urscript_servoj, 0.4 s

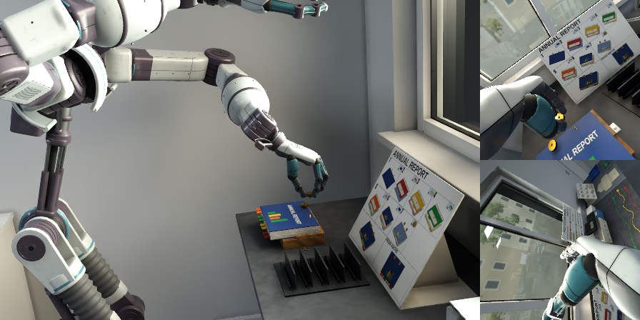R joints 33 102 10 133 -133 66 1, 626 -441 737, 95 30 -1, 27 -87 -41, 119, tips 21 -14 152, 30 130 154, 6 130 155. L joints 98 31 -106 110 30 -66 90, 684 -33 141, 9 -3 -100, -98 16 -9, 13, tips 21 -43 153, 34 -73 154, 9 -78 154. Torso joints 516. Base. Camera 396 -1630 740, 5 96 -28, 99 -8 -10
servoj([0.5729, 1.7759, 0.1769, 2.3205, -2.3221, 1.1548, 0.0221]) # right
rq_move(0) # right
set_thumb([0.021, -0.014, 0.152]) # right
set_index([0.030, 0.130, 0.154]) # right
set_middle([0.006, 0.130, 0.155]) # right
servoj([1.7170, 0.5366, -1.8495, 1.9167, 0.5293, -1.1496, 1.5637]) # left
rq_move(228) # left
set_thumb([0.021, -0.043, 0.153]) # left
set_index([0.034, -0.073, 0.154]) # left
set_middle([0.009, -0.078, 0.154]) # left
set_torso([0.516])
set_base([0.000, 0.000, 0.0000])

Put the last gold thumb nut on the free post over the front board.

servoj([0.5749, 1.7737, 0.1754, 2.3208, -2.3219, 1.1545, 0.0199]) # right
servoj([1.7145, 0.5079, -1.8556, 1.8711, 0.6278, -1.1500, 1.5129]) # left
rq_move(255) # left
set_thumb([0.023, -0.061, 0.147]) # left
set_index([0.032, -0.064, 0.151]) # left
set_middle([0.008, -0.069, 0.150]) # left
set_base([0.000, 0.000, 0.0002])
